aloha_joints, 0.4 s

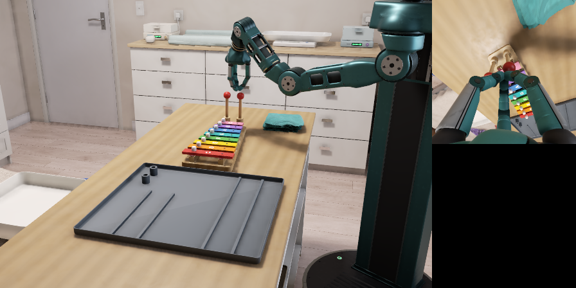R joints 78 67 70 -25 -104 -153, 156 -582 965, 0 0 -100, 48 88 0, 0, tips 0 -7 153, 7 4 153, -7 4 153. Torso joints 490. Base. Camera 1391 572 1366, -65 -67 -35, -72 70 0
[1.362, 1.178, 1.219, -0.445, -1.808, -2.675, 0.00, 0.000, -0.007, 0.153, 0.007, 0.004, 0.153, -0.007, 0.004, 0.153, 0.490, 0.000, 0.000, 0.000]

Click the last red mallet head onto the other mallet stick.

[1.338, 1.291, 0.911, -0.445, -1.637, -2.573, 0.00, 0.000, 0.006, 0.147, -0.008, -0.004, 0.144, 0.009, -0.005, 0.144, 0.491, 0.000, 0.000, 0.000]
